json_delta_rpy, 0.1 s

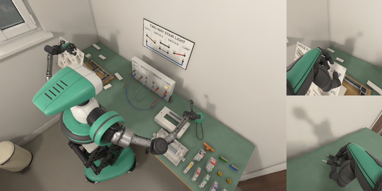R 654 -492 56, 38 26 -89, 58 -81 1, 1, tips 17 34 106, 19 56 108, 7 45 63, -10 42 56, -22 42 51. L 293 525 345, 57 -25 -78, -56 -81 -16, 13, tips 17 -27 106, 17 -67 107, 7 -43 74, -10 -40 66, -22 -39 60. Base. Camera -100 -571 1146, 45 39 -80, 68 -73 2

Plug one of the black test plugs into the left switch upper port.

{"right": {"position": {"x": 1.1, "y": 0.9, "z": 24.9}, "rotation": {"roll": 0.4, "pitch": -1.0, "yaw": 0.4}, "grip": 0.00}}
